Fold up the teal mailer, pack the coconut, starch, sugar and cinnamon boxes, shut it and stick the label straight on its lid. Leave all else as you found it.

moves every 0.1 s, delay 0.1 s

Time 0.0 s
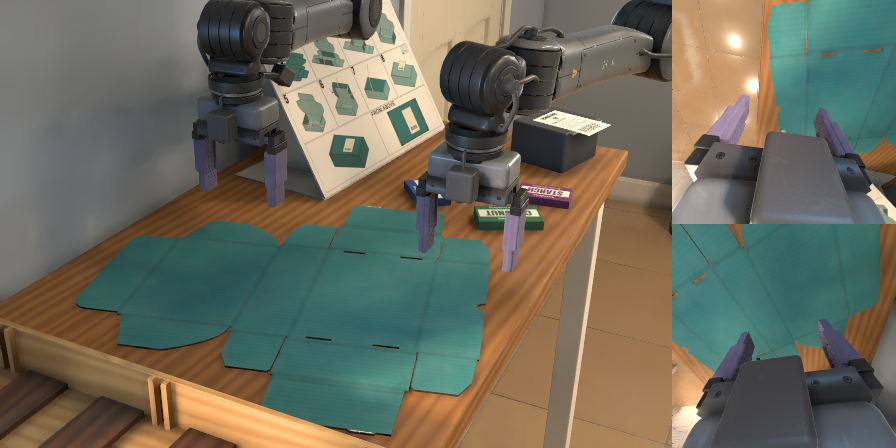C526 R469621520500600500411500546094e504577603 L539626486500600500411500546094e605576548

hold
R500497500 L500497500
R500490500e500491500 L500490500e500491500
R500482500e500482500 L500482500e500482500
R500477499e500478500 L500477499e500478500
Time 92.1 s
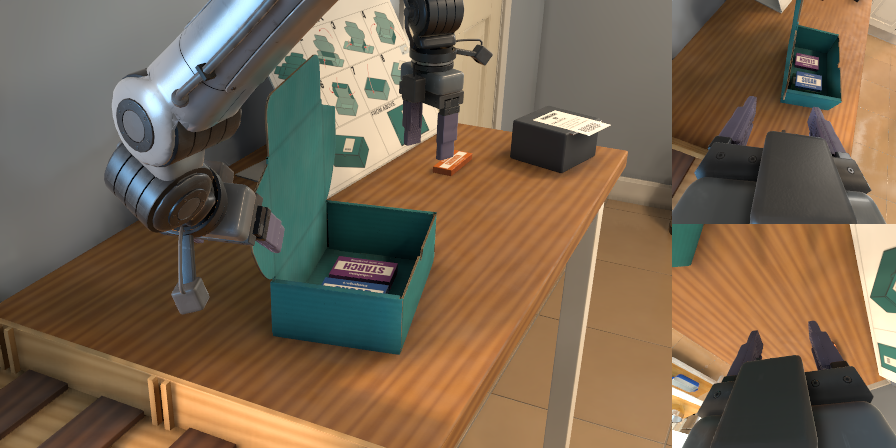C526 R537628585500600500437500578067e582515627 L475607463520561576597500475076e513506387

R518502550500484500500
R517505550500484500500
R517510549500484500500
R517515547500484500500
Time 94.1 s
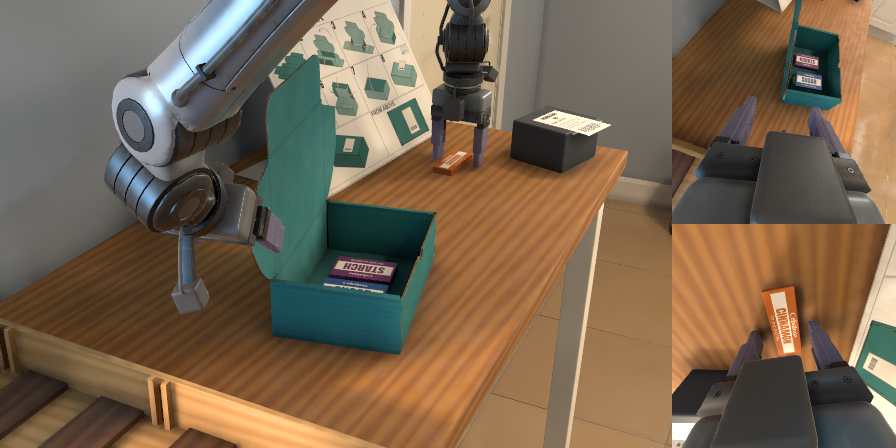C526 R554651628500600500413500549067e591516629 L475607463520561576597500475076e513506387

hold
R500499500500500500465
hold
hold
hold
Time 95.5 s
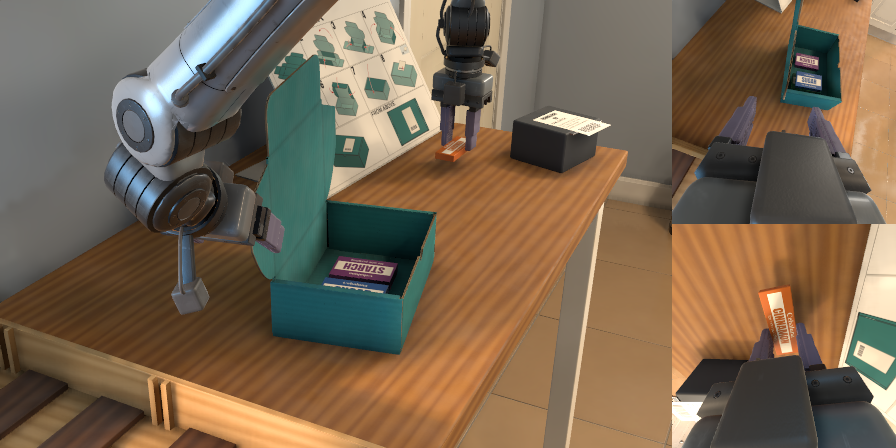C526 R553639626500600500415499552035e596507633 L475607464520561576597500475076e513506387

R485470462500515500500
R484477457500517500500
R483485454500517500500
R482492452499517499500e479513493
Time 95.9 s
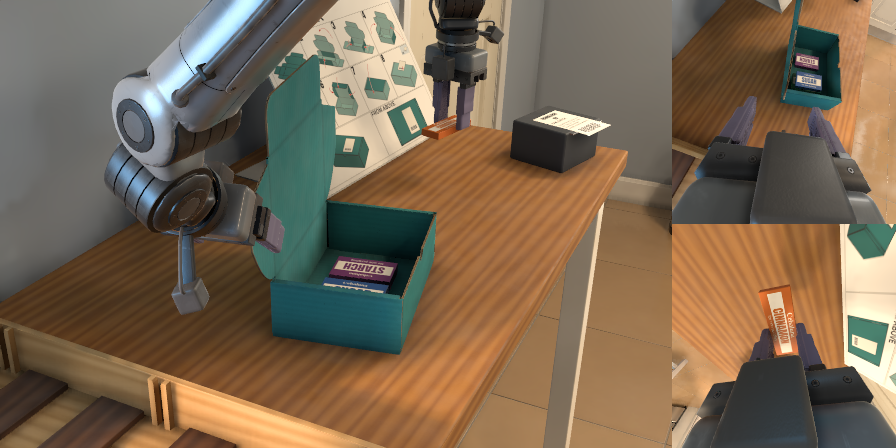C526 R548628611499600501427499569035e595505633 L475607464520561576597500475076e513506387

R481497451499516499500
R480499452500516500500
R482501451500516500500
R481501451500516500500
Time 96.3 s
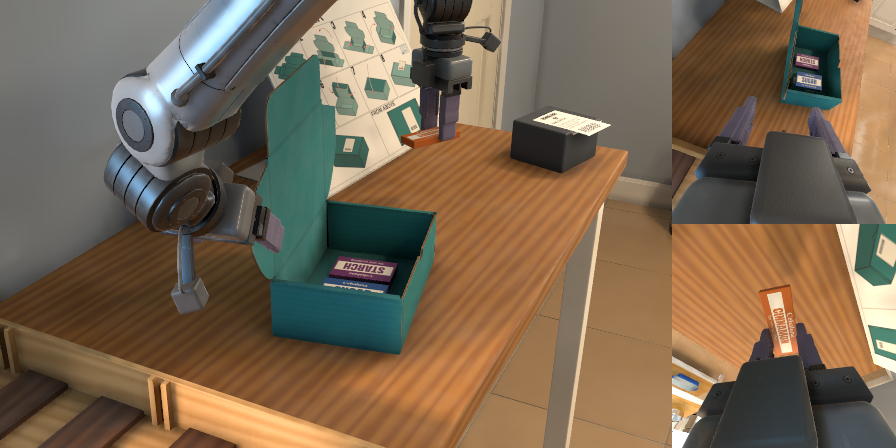C526 R539626587500600500449500586035e583515627 L475607463520561576597500475076e513506387

R481500452500517500500
R482500452500517500500e470522476
R482500451500516500500
R481500451500516500500
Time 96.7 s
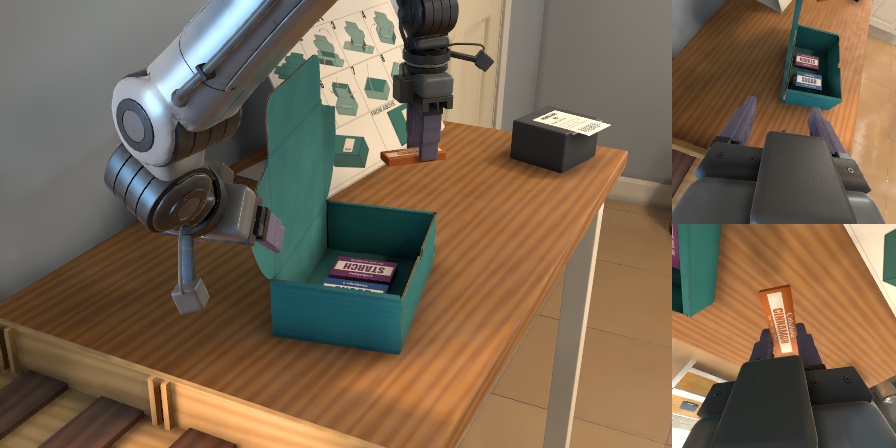C526 R530626566500600500472500596035e570525617 L475607464520561576597500475076e513506387

R482500452500516500500
R482500452500516500500
R482500451500516500500
R481500451500516500500e473514460
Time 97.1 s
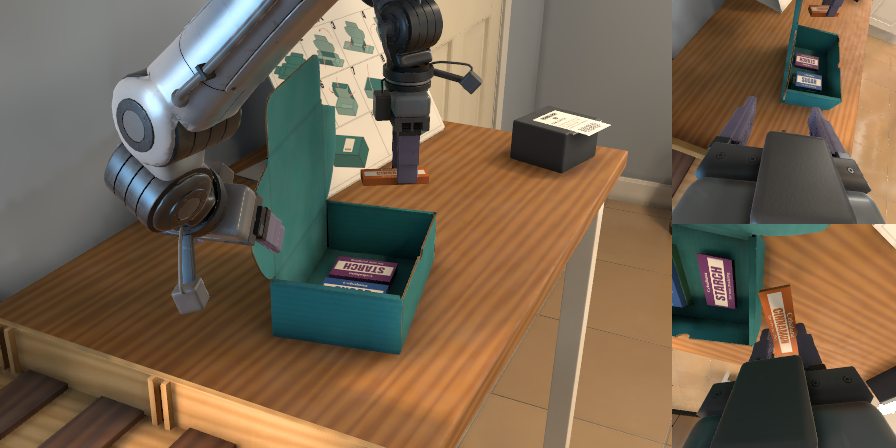C526 R523626547500600500494500600035e562532605 L475607464520561576597500475076e513506387

R481500452500517500500
R483507457500515500500
R487520464500512500500
R492532477500508500500
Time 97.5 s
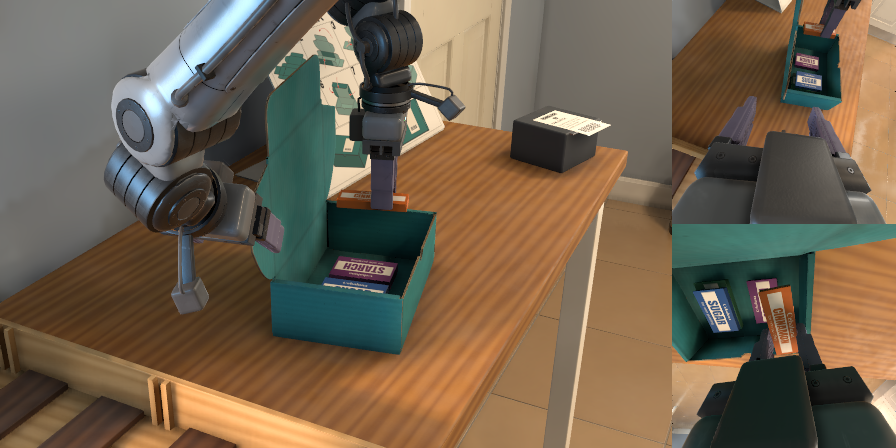C526 R515629524500600500520500598035e551540583 L475607463520561576597500475076e513506387

R496540490
R499537499
R500527501
R500516501
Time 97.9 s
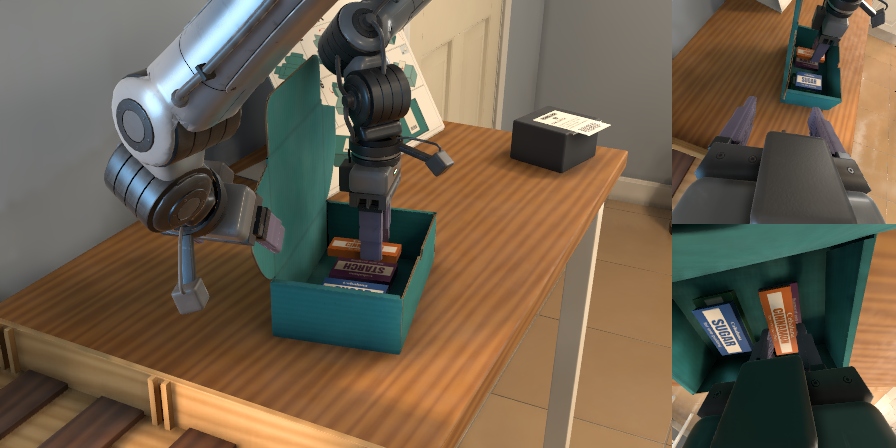C526 R513644520501600500525499597035e552544575 L475607463520561576597500475076e513506387

hold
R500501501e498498501
hold
hold
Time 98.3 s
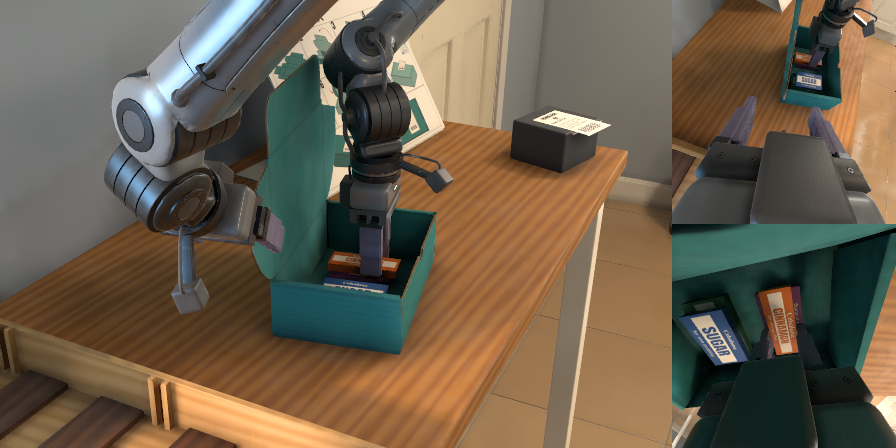C526 R513647520500600500525500597035e551544575 L475607463520561576597500475076e513506387

R500500500
R500500500500500500540
R500500500500500500540
R500500500500500500540
R500500500500500500540
R500500500500500500540
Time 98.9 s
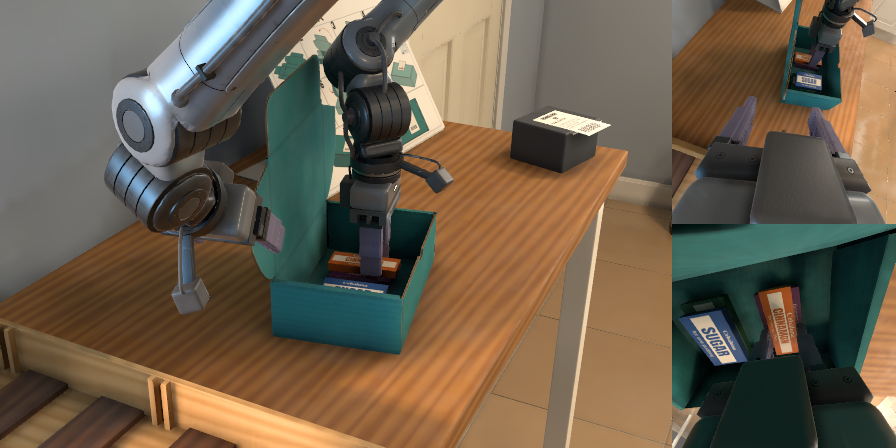C526 R513647520500600500525500597050e551544575 L475607463520561576597500475076e513506387

hold
hold
hold
R500490500
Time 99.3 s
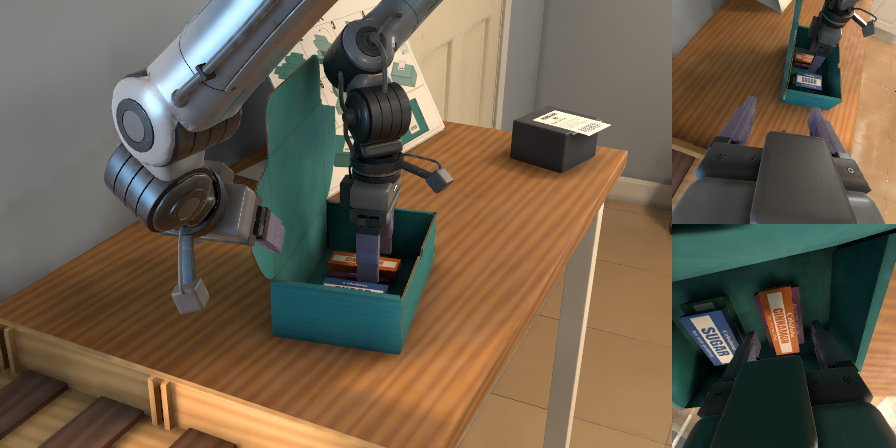C526 R513647520500600500525500597075e551544575 L475607463520561576597500475076e513506387

R500473500
R500460503
R502455508500499501500
R503462512499495503500e501488526
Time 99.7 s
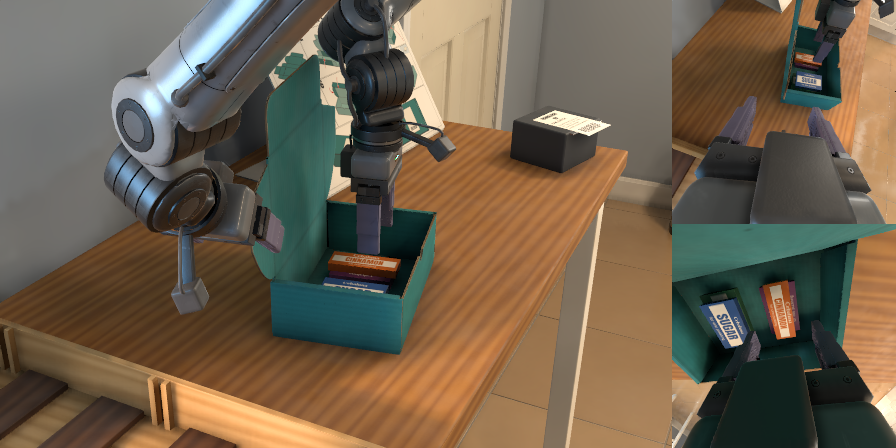C526 R513631521499600500524500597076e551541582 L475607463520561576597500475076e513506387

R503477515496489506500
R504489518495486508500
R506495521495485508500
R506496522494484509500
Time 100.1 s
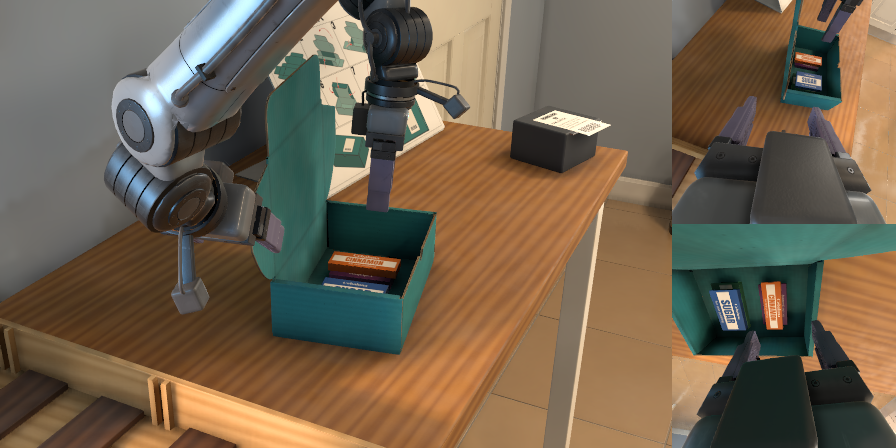C526 R515624529489599492505508600076e558536598 L475607463520561576597500475076e513506387

R505496524494484510500
R506497525494484509500
R506497523494484509500
R506497523494485510500
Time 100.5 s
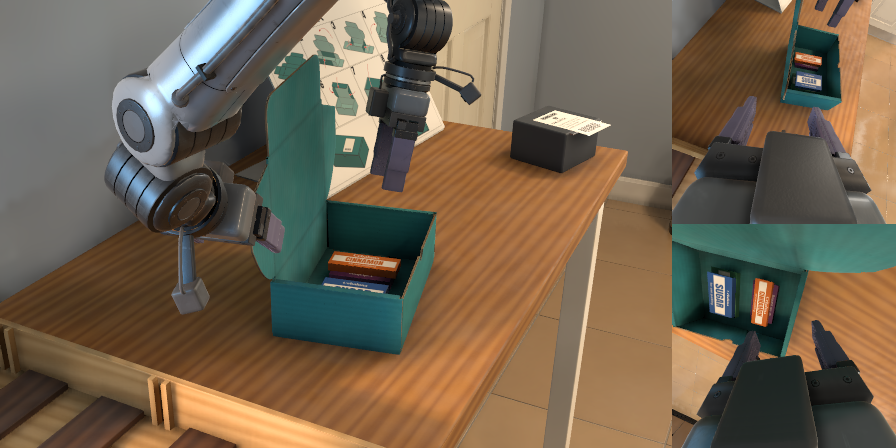C526 R517623538480596481482515597076e567531611 L475607463520561576597500475076e513506387

R507497523495485510500
R506496524495484510500
R505496523494484509500
R503496521494484509500
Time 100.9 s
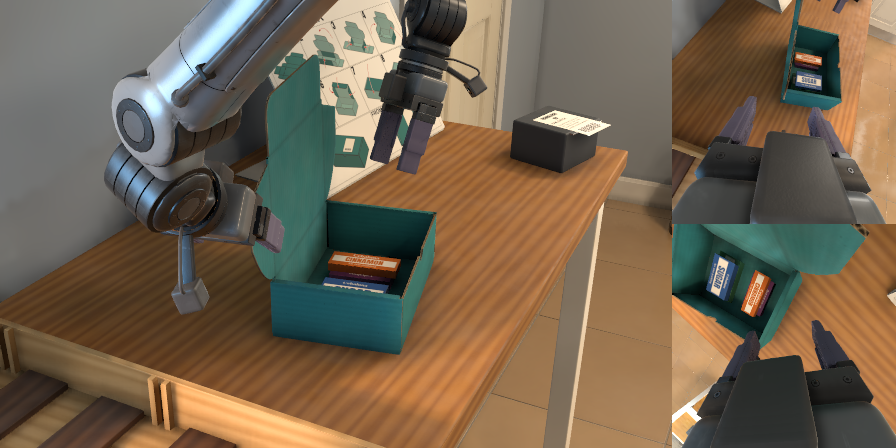C526 R520621550472590466454519587076e582520624 L475607463520561576597500475076e513506387

R499494519494484510500
R496493517495485509500
R494493516495485509500e504487507
R491492514494484510500
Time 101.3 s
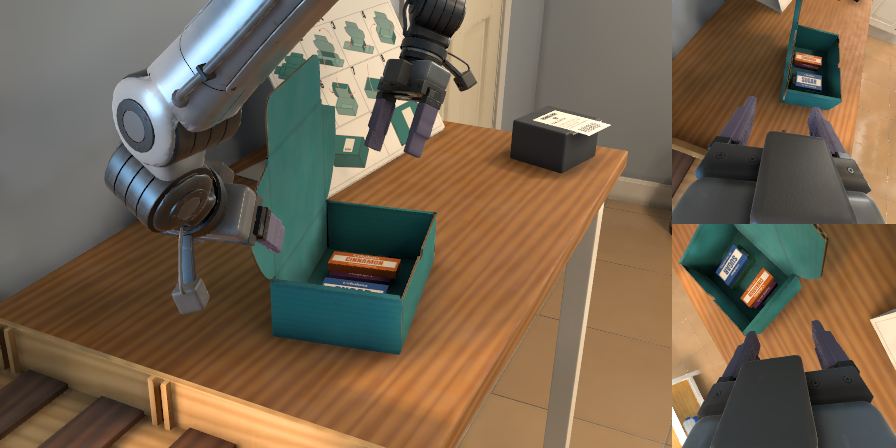C526 R519618558469582451432517572076e587514629 L475607463520561576597500475076e513506387

R489490513494484509500
R486489510494485509500
R483489509495485509500
R480488507495484509500
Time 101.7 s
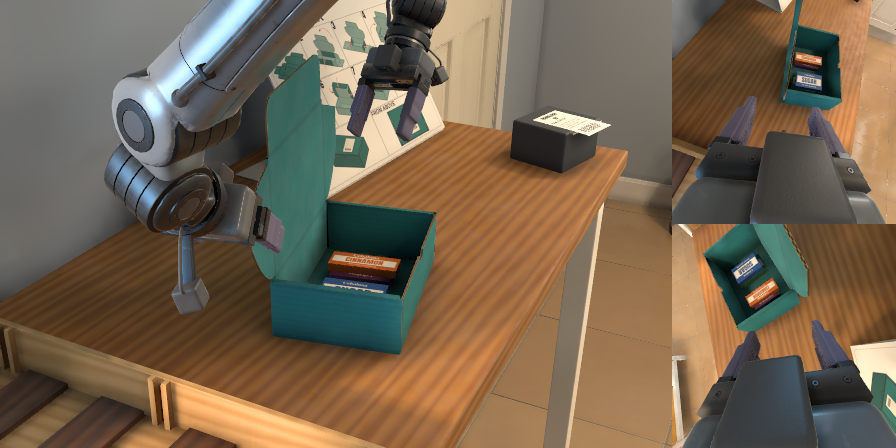C526 R514614562471574439417512554076e586512629 L475607463520561576597500475076e513506387

R478487506494484509500
R478487505494485509500
R480488506495486509500
R485491504497489507500
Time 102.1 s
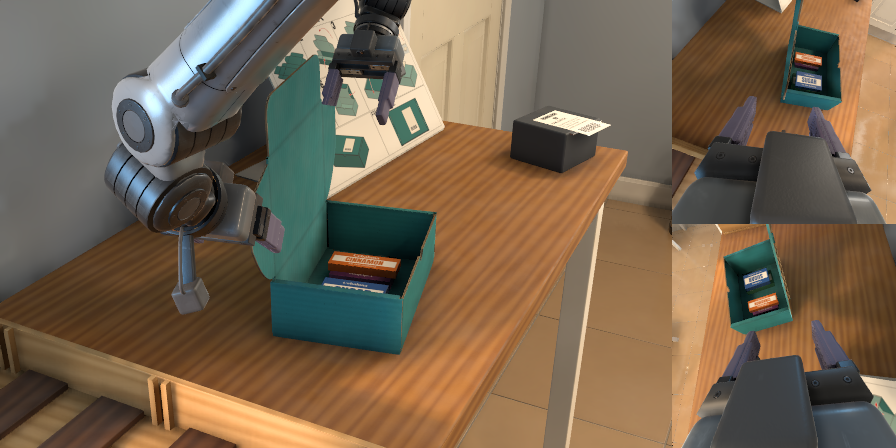C526 R503608565478563426405502530076e577512627 L475607463520561576597500475076e513506387

R493496502498495503500
hold
hold
hold
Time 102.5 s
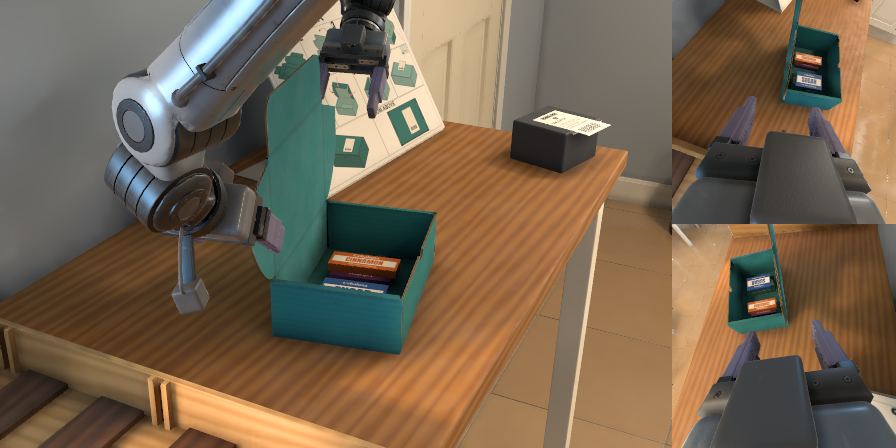C526 R502607566480561424403500525076e575513626 L475607463520561576597500475076e513506387

R496501486500500499460 L503501512500500499460
R492503472500500499460 L507503525499500499460
R491504468500500499460 L508503530499500499460
R492503471 L508503528
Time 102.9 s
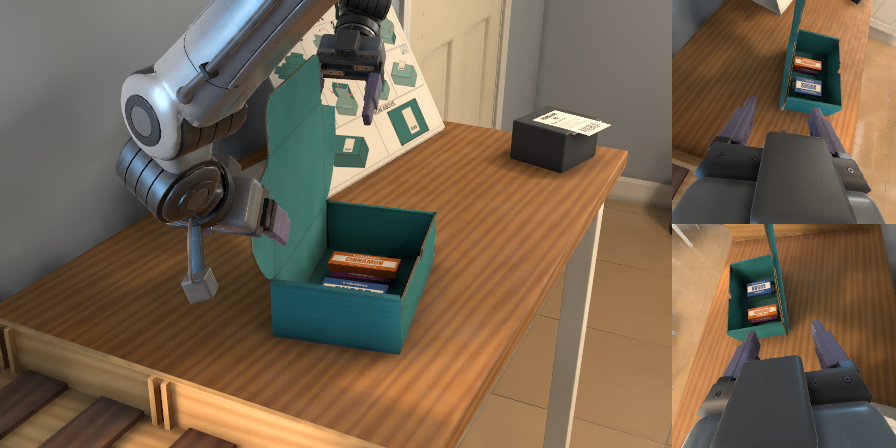C526 R499608558481561423403501525072e572514624 L476608471521562576597499475070e512508389

R495502479500500500460 L506503522500500500460
R497502488500500500460 L503502512500499500460
R499501495500500500464 L501500505500500500464
hold
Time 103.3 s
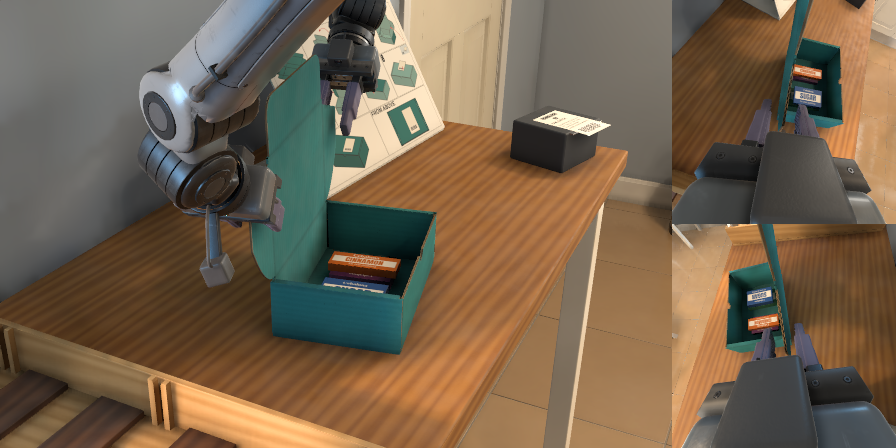C526 R497609550481561423403501525023e569518621 L479609478520562576597498475036e511510393

hold
R500500500500501500500 L501500500500498500500
R503500499500509500500e513499507 L503500500500490500500
R506500498501518500500 L506500500500482500500
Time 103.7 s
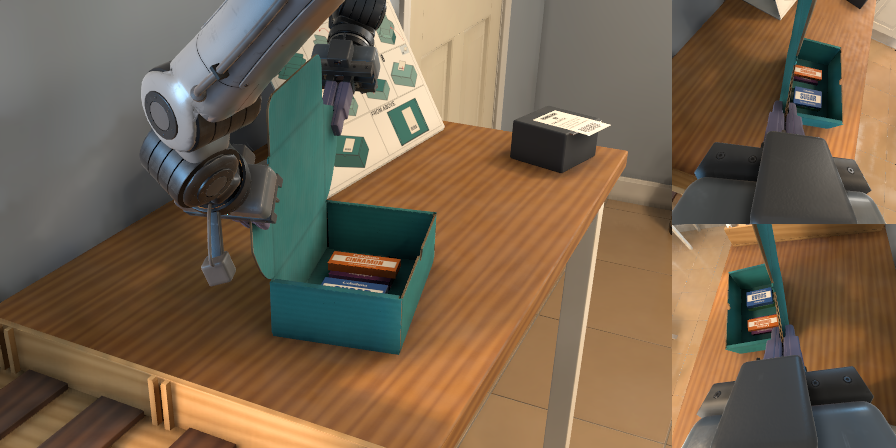C526 R497609550479562424404501528006e569518621 L479609478518562576598499478006e511510392

R509500495501525500500 L510501500500475500500e525506469
R508500494500529500500 L510501501500471500500e527507471
R508500492500532500500 L512501502501468500500e528511476
R507500490500535500500 L511500504501465500500e526515483
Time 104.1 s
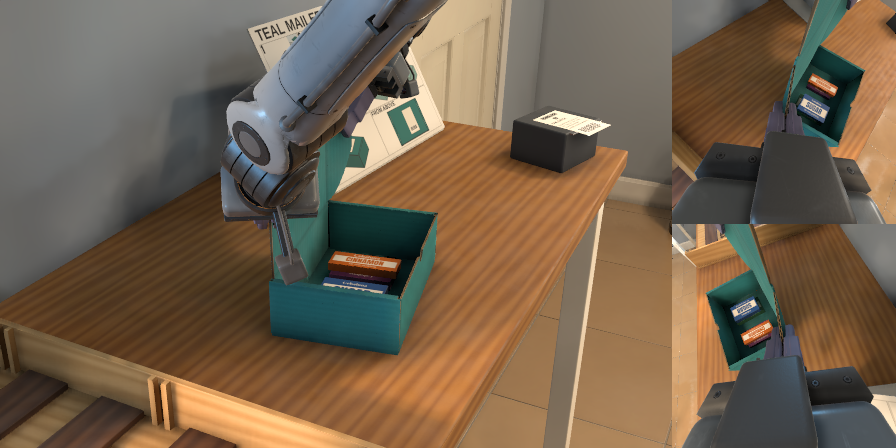C526 R501609549452562438422501562006e583519625 L482609478487563577599499517006e521512380

R506500489500537500500 L511500506500463500500e522520492
R505500488500536500500 L510500508500463500500e517526502
R503500487501536501500 L509500509500464501500e513532513
R501499487501535501500 L507500510500465501500e511538523
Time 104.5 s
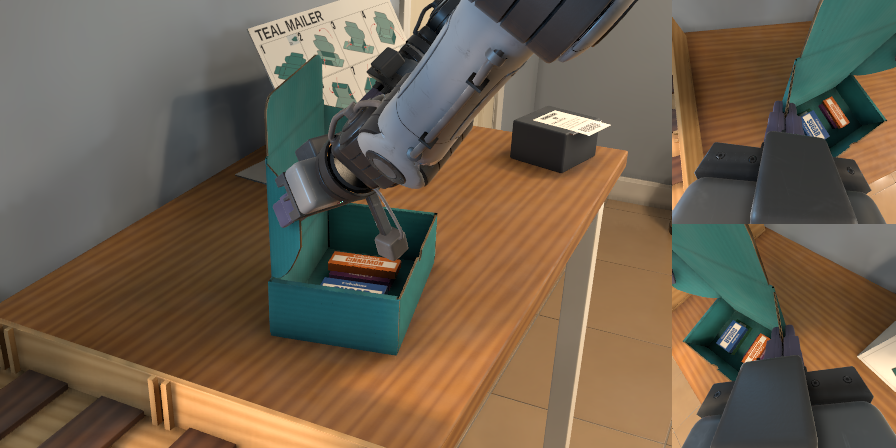C526 R503608544425562479473500596006e593532619 L487609481445563555570499571006e532524377

R501500488501533500500 L506500509500467501500e509540532
R500500489501531500500 L505500510500470501500e507540540
R500501490500527499500 L504501509499473500500e505536545
R499501491500522499500 L503501507499478500500e502529544
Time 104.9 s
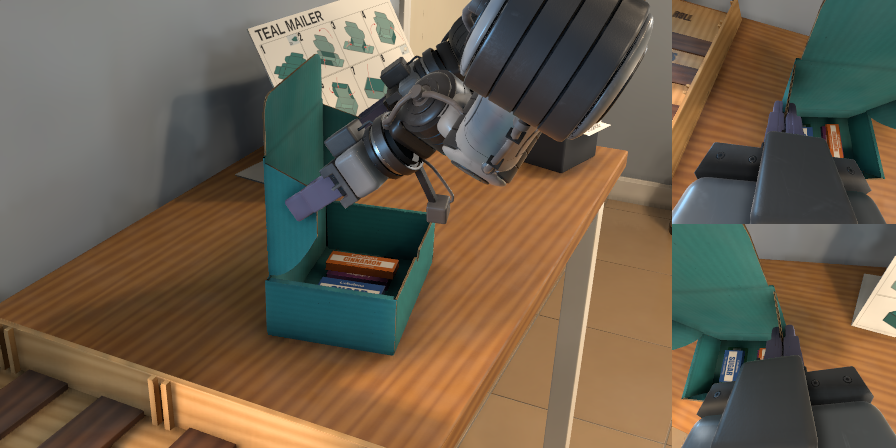C526 R504609540423563515519500598006e591551597 L489609484426563524531500595006e535540393

R499500495501513500500 L502501505500487500500
hold
hold
hold
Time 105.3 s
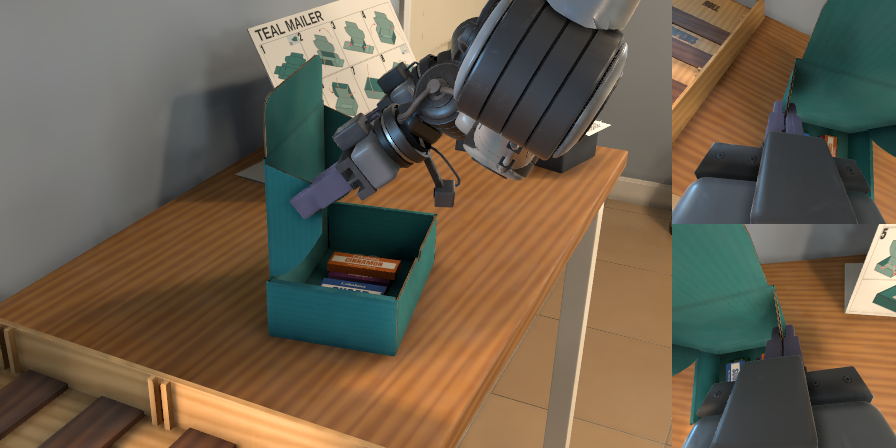C526 R504609539426562524530500595006e589555588 L490609485424563515519500598006e535544400

R499500499500499500540 L500501501500500500540
R499500499500500500540 L500501501500500500540
R500500499500500500540 L500501501499500500540
R500500499500500500540 L500501501499501500540
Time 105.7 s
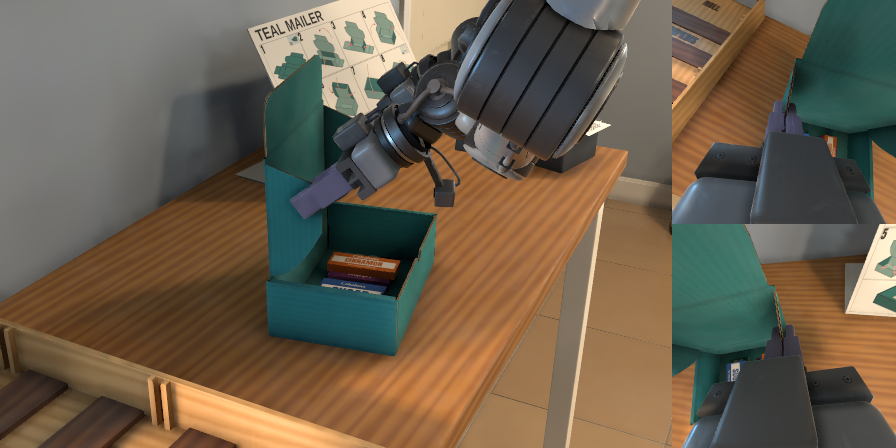C526 R504609539426562524531500595006e589555588 L490609485424563515519500598012e535544400

R500500500500499500540 L500500501500501500540
R500500499500499500540 L500499500500500500527
R500500500500500500529
R500500500
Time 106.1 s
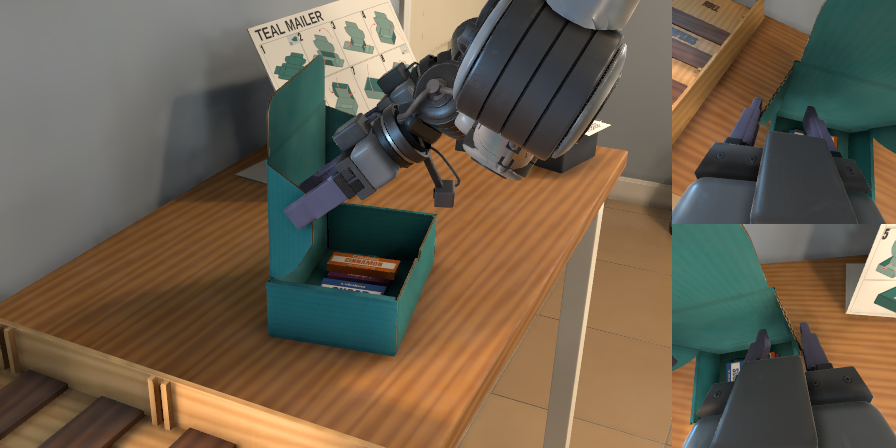C526 R504609539425562523530500595046e589555588 L490609485424563515520500598060e535544400

L500500500
hold
hold
hold
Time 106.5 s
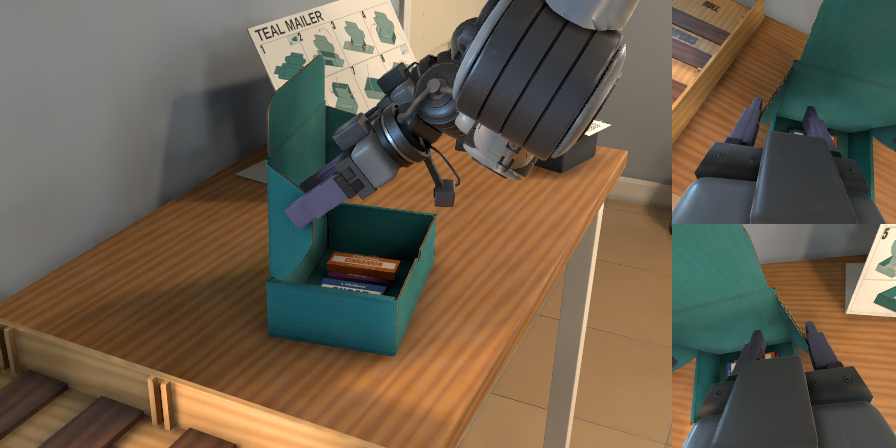C526 R504609539425562523530500595060e589555588 L490609485424563515520500598060e535545400

R504501503501496501500 L502501495501504502500
R511503508501488504500 L506503488502512505500
R517503513501480505500 L509504480501520505500
R520502517500473503500e514455564 L510502476501527502500e498459447
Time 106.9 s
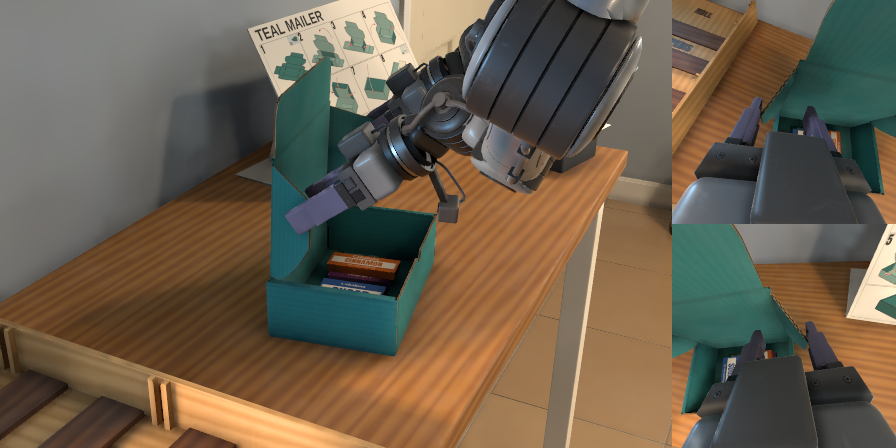C526 R508609542420559512514499599060e594549600 L492610481424559529536500593060e537539390

R517500519499467501500e509441567 L505500474501533500500e495447446
R513499523499463500500e506434560 L499500473501537500500e496445454
R507500525499461499500 L494501475501539499500e494449467
R499501526499459499500 L486501478500541499500e488459483
